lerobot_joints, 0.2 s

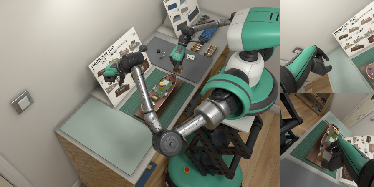R joints 66 61 -70 119 99 -63 -41, 375 -109 127, -1 -1 -100, -2 100 -1, 24, tips 16 20 124, 18 72 125, 6 45 63, -10 42 56, -22 42 51. L joints 62 69 -22 110 72 -97 27, 473 354 365, -1 -1 -100, -100 0 1, 9, tips 15 -30 124, 15 -64 125, 6 -43 74, -10 -40 66, -22 -39 59. Torso joints 292. Base. Camera -7 900 1155, 35 -53 -77, -84 -55 0
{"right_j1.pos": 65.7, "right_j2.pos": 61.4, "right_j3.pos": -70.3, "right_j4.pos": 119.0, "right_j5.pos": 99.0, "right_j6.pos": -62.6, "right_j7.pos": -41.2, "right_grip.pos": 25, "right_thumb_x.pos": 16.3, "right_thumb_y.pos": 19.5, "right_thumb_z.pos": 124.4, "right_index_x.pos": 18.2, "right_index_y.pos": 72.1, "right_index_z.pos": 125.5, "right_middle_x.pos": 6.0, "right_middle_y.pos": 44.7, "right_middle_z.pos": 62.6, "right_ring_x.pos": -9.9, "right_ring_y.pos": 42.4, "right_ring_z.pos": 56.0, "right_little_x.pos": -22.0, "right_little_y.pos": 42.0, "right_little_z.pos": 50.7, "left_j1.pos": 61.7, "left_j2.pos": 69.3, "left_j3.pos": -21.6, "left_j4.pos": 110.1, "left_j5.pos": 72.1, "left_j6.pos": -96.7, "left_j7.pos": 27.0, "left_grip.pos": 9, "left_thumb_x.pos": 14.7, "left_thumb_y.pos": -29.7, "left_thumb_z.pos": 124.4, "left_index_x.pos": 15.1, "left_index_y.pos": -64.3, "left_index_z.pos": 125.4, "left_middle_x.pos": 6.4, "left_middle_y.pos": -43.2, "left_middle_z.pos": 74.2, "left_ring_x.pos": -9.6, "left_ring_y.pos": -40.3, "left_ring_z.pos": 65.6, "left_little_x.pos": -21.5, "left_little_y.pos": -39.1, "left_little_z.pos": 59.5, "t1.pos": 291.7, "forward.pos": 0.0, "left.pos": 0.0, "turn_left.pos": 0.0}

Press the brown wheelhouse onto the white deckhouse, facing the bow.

{"right_j1.pos": 66.0, "right_j2.pos": 62.1, "right_j3.pos": -71.2, "right_j4.pos": 125.2, "right_j5.pos": 85.7, "right_j6.pos": -56.4, "right_j7.pos": -17.1, "right_grip.pos": 9, "right_thumb_x.pos": 19.8, "right_thumb_y.pos": 48.7, "right_thumb_z.pos": 116.3, "right_index_x.pos": 19.5, "right_index_y.pos": 44.0, "right_index_z.pos": 116.1, "right_middle_x.pos": 6.0, "right_middle_y.pos": 44.8, "right_middle_z.pos": 62.5, "right_ring_x.pos": -10.0, "right_ring_y.pos": 42.2, "right_ring_z.pos": 56.3, "right_little_x.pos": -21.2, "right_little_y.pos": 41.2, "right_little_z.pos": 51.3, "left_j1.pos": 61.6, "left_j2.pos": 69.4, "left_j3.pos": -21.6, "left_j4.pos": 110.1, "left_j5.pos": 72.1, "left_j6.pos": -96.7, "left_j7.pos": 27.0, "left_grip.pos": 10, "left_thumb_x.pos": 14.7, "left_thumb_y.pos": -29.2, "left_thumb_z.pos": 124.6, "left_index_x.pos": 15.1, "left_index_y.pos": -64.7, "left_index_z.pos": 125.4, "left_middle_x.pos": 6.3, "left_middle_y.pos": -43.3, "left_middle_z.pos": 74.4, "left_ring_x.pos": -9.7, "left_ring_y.pos": -40.5, "left_ring_z.pos": 64.9, "left_little_x.pos": -21.3, "left_little_y.pos": -39.1, "left_little_z.pos": 59.3, "t1.pos": 291.7, "forward.pos": 0.0, "left.pos": 0.0, "turn_left.pos": 0.0}
